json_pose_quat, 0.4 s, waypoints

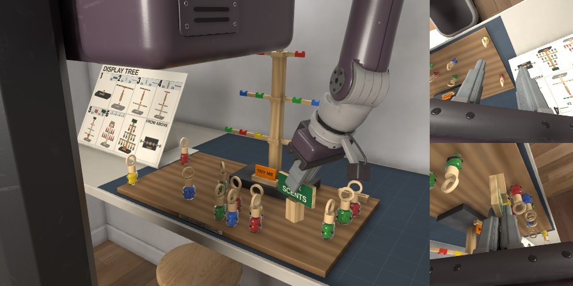R 283 -142 143, 17 46 -87, -94 34 0, 7. L 274 384 341, 0 0 -100, 56 83 0, 46. Base. Camera -295 -415 432, 74 59 -32, 62 -78 -1
{"right": {"position": [0.283, -0.142, 0.143], "rotation": [0.208, -0.557, 0.791, 0.144], "gripper": 0.007}, "left": {"position": [0.274, 0.384, 0.341], "rotation": [0.001, -0.295, -0.956, 0.000], "gripper": 0.046}, "base": [0.000, 0.000, 0.000]}

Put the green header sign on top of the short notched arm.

{"right": {"position": [0.309, -0.072, 0.291], "rotation": [0.197, -0.611, 0.749, 0.165], "gripper": 0.000}}
